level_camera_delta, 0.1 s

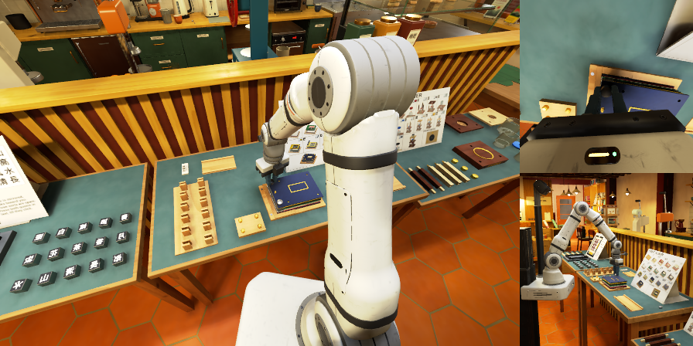R 44 603 486, 0 100 0, 85 0 52, 19. Base. Head 9 49. Camera 667, 0 75 66, 100 0 0

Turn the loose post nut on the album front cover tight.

R500500499501505500481 E500500
